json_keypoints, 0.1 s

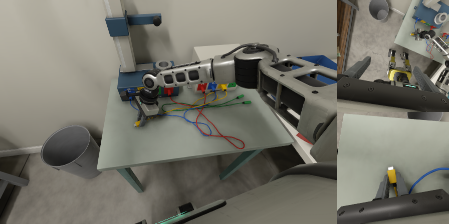R 472 -17 15, -8 37 -93, 98 19 0, 18. L 357 189 607, 0 0 -100, 0 -100 0, 110. Base. Head -18 52. Camera 111 -23 518, 59 -19 -79, -31 -95 0
{"right": {"points": [481.2, -61.4, 126.5, 453.7, -20.9, 15.3, 490.7, -13.6, 15.2]}, "left": {"points": [356.6, 189.3, 726.7, 356.8, 124.1, 606.7, 356.6, 254.1, 606.6]}, "base": [0.0, 0.0, 0.000], "head": [-0.314, 0.907]}

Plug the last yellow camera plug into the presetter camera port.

{"right": {"points": [480.2, -61.6, 145.0, 462.3, -18.9, 33.8, 482.0, -15.5, 33.8]}, "left": {"points": [356.7, 189.3, 726.7, 356.9, 124.1, 606.8, 356.6, 254.1, 606.7]}, "base": [0.1, 0.0, 0.000], "head": [-0.311, 0.904]}
